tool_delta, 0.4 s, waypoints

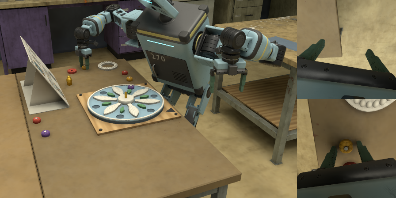R -390 816 2029, 0 100 0, 70 0 -72, 53. L 316 592 1247, 0 100 0, 99 0 12, 110. Base. Camera 835, 1 46 89, 100 -1 0

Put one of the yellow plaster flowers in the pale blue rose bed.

R500500500500500500479 L500500500 B500500500
